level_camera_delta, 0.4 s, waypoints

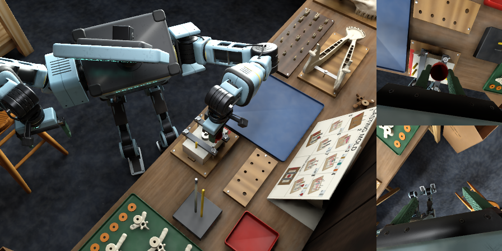R -459 921 515, 0 100 0, -95 0 -32, 110. L 85 1021 581, 0 100 -1, -61 0 -80, 39. Base. Camera 1201, -1 85 52, 100 1 0

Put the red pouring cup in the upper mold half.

R500500500 L469520546501500501490 B500500500
